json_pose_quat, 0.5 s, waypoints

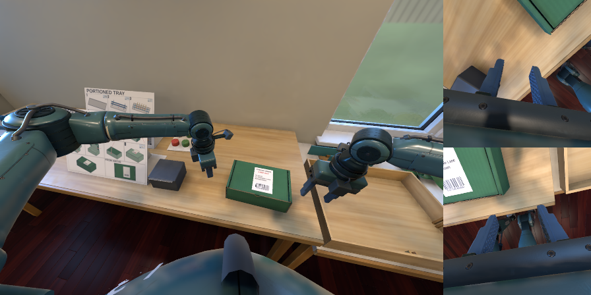R 392 -256 169, 6 12 -99, -17 -98 -12, 60. L 482 83 153, 13 -3 -99, -94 -33 -11, 40. Base. Camera 113 7 585, 75 6 -66, 8 -100 0
{"right": {"position": [0.392, -0.256, 0.169], "rotation": [0.061, -0.994, 0.086, -0.023], "gripper": 0.060}, "left": {"position": [0.482, 0.083, 0.153], "rotation": [0.024, -0.814, 0.577, -0.065], "gripper": 0.040}, "base": [0.000, 0.000, 0.000]}

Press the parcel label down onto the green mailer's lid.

{"right": {"position": [0.371, -0.287, 0.174], "rotation": [-0.006, -0.995, 0.093, -0.041]}}
